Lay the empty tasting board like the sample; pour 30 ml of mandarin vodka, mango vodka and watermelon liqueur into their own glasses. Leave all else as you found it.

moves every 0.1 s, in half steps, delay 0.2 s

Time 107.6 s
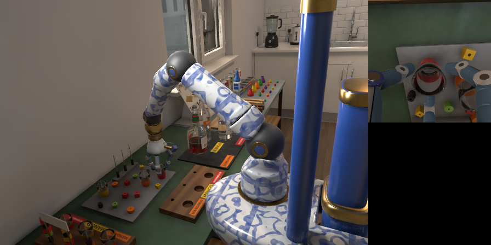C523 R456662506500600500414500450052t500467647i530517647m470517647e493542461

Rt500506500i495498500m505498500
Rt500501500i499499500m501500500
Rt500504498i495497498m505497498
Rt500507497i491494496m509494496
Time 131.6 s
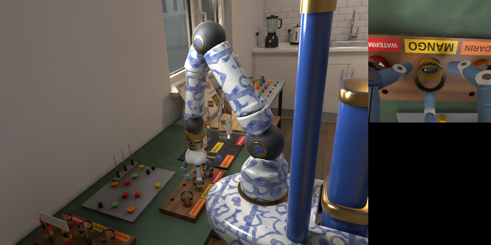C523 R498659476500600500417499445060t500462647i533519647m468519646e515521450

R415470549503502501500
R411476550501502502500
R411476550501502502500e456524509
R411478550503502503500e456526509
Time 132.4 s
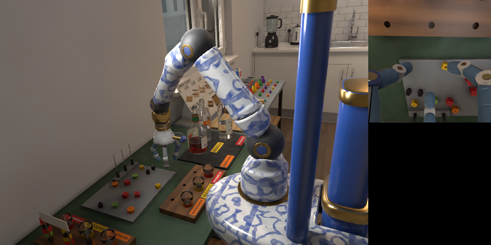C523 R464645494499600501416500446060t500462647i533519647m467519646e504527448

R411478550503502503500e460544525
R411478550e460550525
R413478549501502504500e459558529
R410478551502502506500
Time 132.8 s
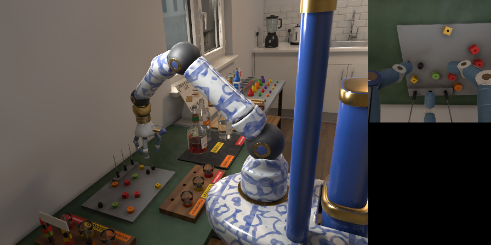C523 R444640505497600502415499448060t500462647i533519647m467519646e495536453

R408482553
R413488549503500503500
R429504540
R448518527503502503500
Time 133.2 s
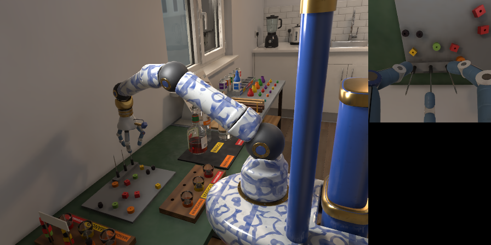C523 R424635516496600503414498449060t500462647i533519647m467519646e485552462

R474514516
R491504505
hold
hold
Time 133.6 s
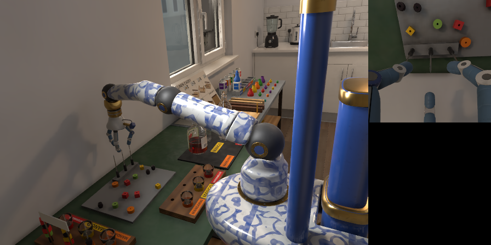C523 R413637522495600504413498450060t500462647i533519647m467519646e480572470

R499522498t500503500i497498500m502499501
R499548496t500508500i492496500m507496501
R499568496t500512500i489494500m510494500
R499576498t500512500i489494500m511493500
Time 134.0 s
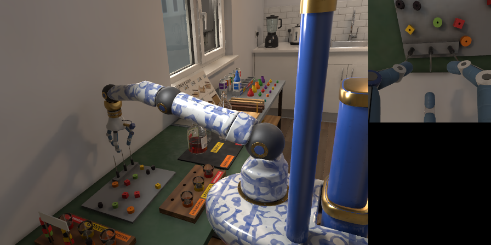C523 R412639522495600504413497450059t500463647i533519647m468519646e480572469

R500568500t500506500i495497500m505497500
R500554500t500504499i494496498m506496498
R500536500t500502500i498498500m502499500
R500524500i498499499m502499499
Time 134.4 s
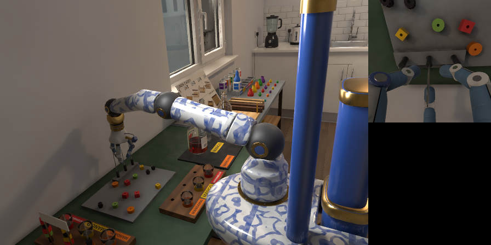C523 R412655521495600504413498450034t500476647i522513647m478513647e478577469

Rt500504499i495497498m505497498
Rt500501500i500501500m501500500
R500500500t500503499i497498499m503498499
Rt500500501i501500502m499501502
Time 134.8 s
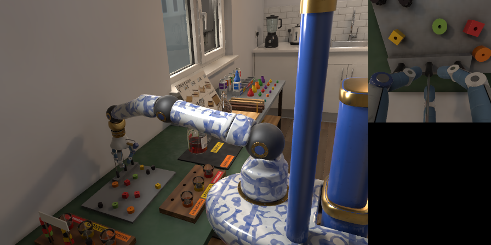C523 R412661521495600504413497450027t500479646i518511646m481511646e478579470

Rt500501500i499499500m501499500
Ri500500501m500500501
Rt500505500i496498500m504498500
Rt500504500
Rt500504500i496498500m504498500
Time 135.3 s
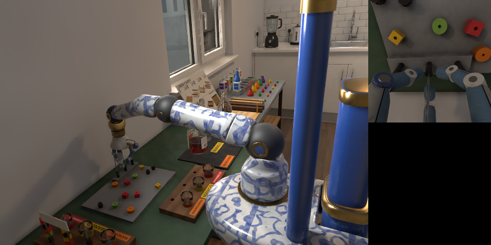C523 R412661521494600504413497450024t500480646i517510646m483510646e478579470

Rt500504500i496498500m504498500
Rt500504500i496498500m504498500
Rt500504500i496498500m504497500
Rt500504500i496498500m504497500
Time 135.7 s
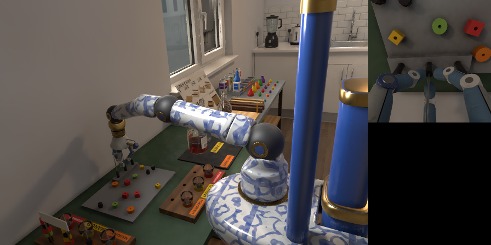C523 R412661521494600504413497450014t500485646i513508646m487508646e478579470

Rt500504500i496497500m504497500
Rt500504500i496497500m504498500
Rt500504500i496497500m505498500
Rt500501500i498499499m502499499
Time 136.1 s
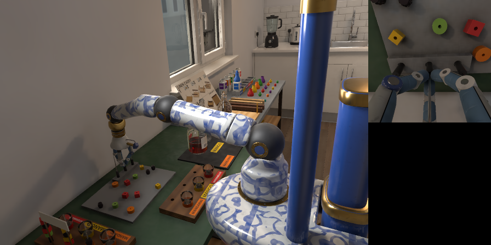C523 R412661521495600504413497450004t500491646i509505647m491505647e478579470

Rt500504497i494497496m505497496
R500496500t500506496i491495494m508495494
R500474500
R508452499m507496496
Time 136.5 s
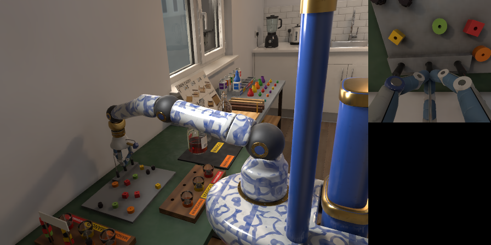C523 R412661521495600504413497450000t500492647i507504647m493504647e478579470

R544454493
R580468485497498499500e527386467
R599482480t500504498i493495496m506497497
R603494481t500505497i492494494m507497496
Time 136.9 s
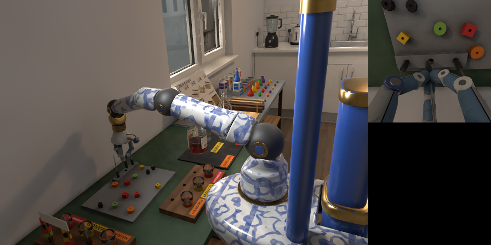C523 R416654521494600504413497450000t500493646i507504647m494503646e480569468

R603498481499500496500
R603498481498500494500i492494495
R601498480496500495500i492495495
R603498479
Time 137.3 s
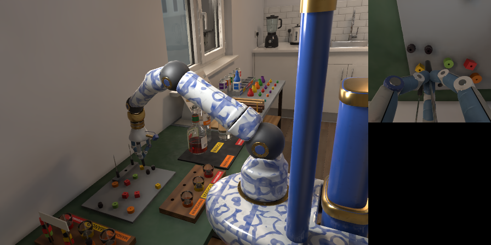C523 R438651517495600504414497449000t500492646i507504646m494503646e489548462

R603498481
R602500482499500496500
R602500482496500495500e541466490
R599498480e539470491
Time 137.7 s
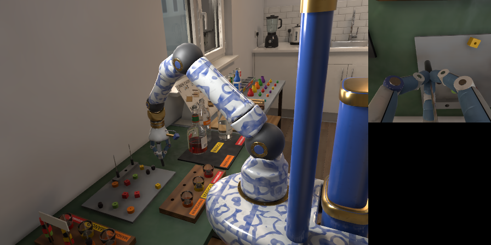C523 R461651512496600502414498449000t500493646i507504646m494503646e500536460

R601498480499500496500
R597500479499498496500
R571510486497498497500
R544520493497500497500
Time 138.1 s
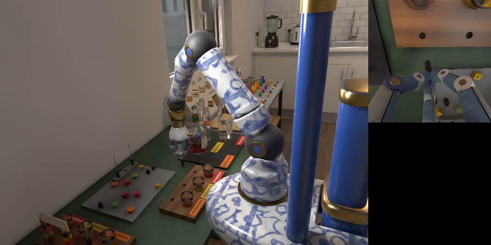C523 R484650508498600501414499449000t500493646i507504646m494503646e510528458

R520516497t500504498i493495495m505497497
Rt500503499i494496496m503498498
hold
Rm504498498
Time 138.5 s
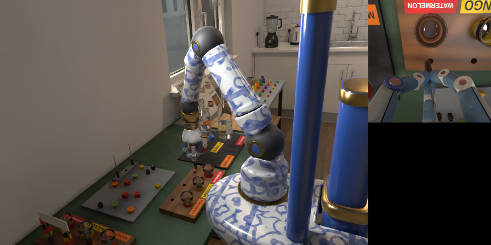C523 R495653506499600500415499448000t500492646i507504646m494503646e514526460

hold
R496504501496500506500
R494508502491500511500
R499510503493500509500t500504498
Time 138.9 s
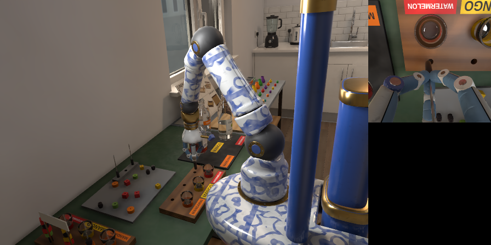C523 R495653506500600500415500448000t500492646i507504646m493503646e514526460

R500512500
R500512500i494495496m505497497
R500510500
R500512500t500505498
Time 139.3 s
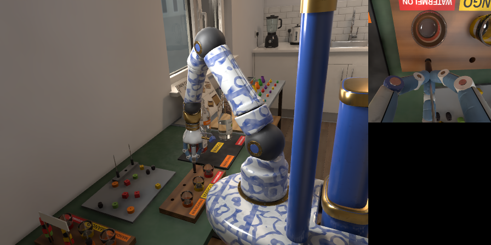C523 R494656506494600495415493448000t500492646i507504646m493504646e516528464

R500514500i493495496
R500516500
R500516500t500505497m506497497
R500510500
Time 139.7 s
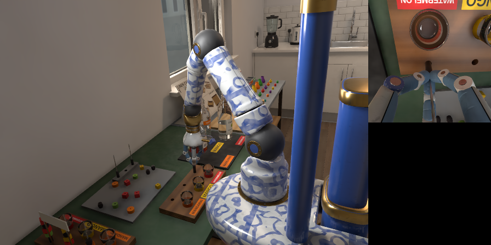C523 R494659506494600495415493448000t500492646i507504646m494503646e515529466

hold
hold
Rt500504498i494496496m504498497
Rt500501499i498499499m501499499
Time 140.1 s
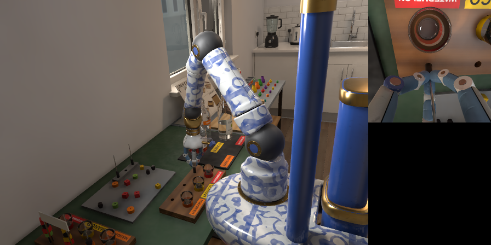C523 R494661506494600495415492448000t500492646i507504646m494503646e514530467

Rt500499500i501500500m499500500
R500498500t500499500i501501500m499501500
Rt500498500i502501500m498501500
Rt500498500i502501500m498501500
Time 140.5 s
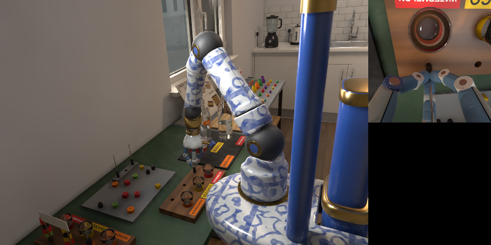C523 R494661506494600495415492448001t500491646i508504647m493504646e514530467

Rt500494500i505503500m495503500
Rt500491500i508505500m491505500
Ri507504500
hold
